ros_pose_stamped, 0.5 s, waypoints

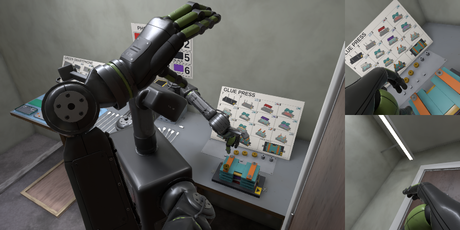R 54 -200 770, 91 15 -39, 39 4 92, 96, tips 15 -12 123, 21 106 124, 4 106 125, -13 107 122, -28 104 102. L 447 83 156, 0 0 -100, -93 -38 0, 35, tips 15 -22 124, 24 -72 125, 6 -72 125, -10 -40 66, -22 -39 60. Base. Camera -173 -555 920, 38 74 -55, 87 -49 -4
right_pose: {position: {x: 0.0544, y: -0.2003, z: 0.7704}, orientation: {x: 0.548, y: 0.630, z: 0.426, w: 0.349}}
right_gripper: {position: 0.0960}
right_thumb: {thumb_x: 0.0150, thumb_y: -0.0120, thumb_z: 0.1231}
right_index: {index_x: 0.0211, index_y: 0.1057, index_z: 0.1242}
right_middle: {middle_x: 0.0040, middle_y: 0.1063, middle_z: 0.1253}
right_ring: {ring_x: -0.0125, ring_y: 0.1067, ring_z: 0.1216}
right_little: {little_x: -0.0281, little_y: 0.1044, little_z: 0.1022}
left_pose: {position: {x: 0.4472, y: 0.0827, z: 0.1556}, orientation: {x: -0.830, y: 0.558, z: -0.001, w: 0.001}}
left_gripper: {position: 0.0350}
left_thumb: {thumb_x: 0.0150, thumb_y: -0.0220, thumb_z: 0.1241}
left_index: {index_x: 0.0240, index_y: -0.0718, index_z: 0.1252}
left_middle: {middle_x: 0.0062, middle_y: -0.0722, middle_z: 0.1250}
left_ring: {ring_x: -0.0098, ring_y: -0.0402, ring_z: 0.0662}
left_little: {little_x: -0.0216, little_y: -0.0395, little_z: 0.0598}
base: {forward: 0.0000, left: 0.0000, turn_left: 0.000}

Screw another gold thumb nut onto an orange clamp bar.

right_pose: {position: {x: 0.0560, y: -0.2002, z: 0.7703}, orientation: {x: 0.548, y: 0.630, z: 0.426, w: 0.349}}
right_thumb: {thumb_x: 0.0149, thumb_y: -0.0120, thumb_z: 0.1231}
left_pose: {position: {x: 0.5578, y: 0.1590, z: 0.0859}, orientation: {x: -0.956, y: 0.294, z: 0.000, w: 0.002}}
left_gripper: {position: 0.0348}
left_thumb: {thumb_x: 0.0153, thumb_y: -0.0221, thumb_z: 0.1241}
left_index: {index_x: 0.0239, index_y: -0.0719, index_z: 0.1251}
left_middle: {middle_x: 0.0062, middle_y: -0.0723, middle_z: 0.1249}
left_ring: {ring_x: -0.0098, ring_y: -0.0402, ring_z: 0.0664}
left_little: {little_x: -0.0215, little_y: -0.0395, little_z: 0.0598}
base: {forward: -0.0001, left: -0.0002, turn_left: 0.000}
